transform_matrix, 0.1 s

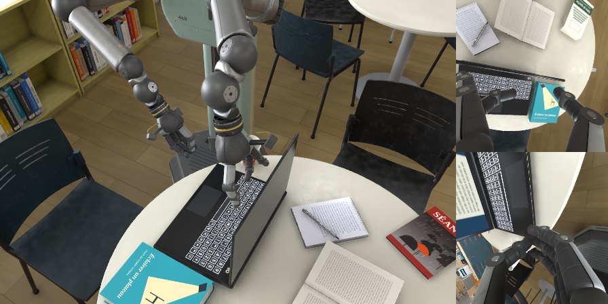R 494 167 109, 5 62 -78, -5 -78 -62, 0, tips 0 -8 144, 23 2 146, 0 6 148, -23 2 146. L 721 466 330, 18 31 -93, 97 8 21, 60, tips 0 46 144, 23 -98 133, 0 -31 132, -23 -103 129. Camera 1212 692 1014, -61 -33 -72, -46 89 -2
right matrix: 0.998 -0.050 0.046 0.494 -0.067 -0.783 0.618 0.167 0.005 -0.620 -0.785 0.109; gripper: 0.000; thumb: 0.000 -0.008 0.144; index: 0.023 0.002 0.146; middle: 0.000 0.006 0.148; ring: -0.023 0.002 0.146
left matrix: -0.140 0.973 0.181 0.721 0.947 0.079 0.312 0.466 0.289 0.215 -0.933 0.330; gripper: 0.060; thumb: 0.000 0.046 0.144; index: 0.023 -0.098 0.133; middle: 0.000 -0.031 0.132; ring: -0.023 -0.103 0.129

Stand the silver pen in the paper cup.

right matrix: 0.998 -0.050 0.046 0.495 -0.068 -0.783 0.618 0.167 0.005 -0.620 -0.785 0.109; thumb: 0.000 -0.007 0.143; middle: 0.000 0.003 0.146; ring: -0.023 0.002 0.145
left matrix: 0.010 0.992 0.129 0.690 0.969 -0.041 0.242 0.495 0.245 0.122 -0.962 0.336; gripper: 0.042; thumb: 0.000 0.037 0.134; index: 0.023 -0.102 0.129; middle: 0.000 -0.021 0.131; ring: -0.023 -0.102 0.129
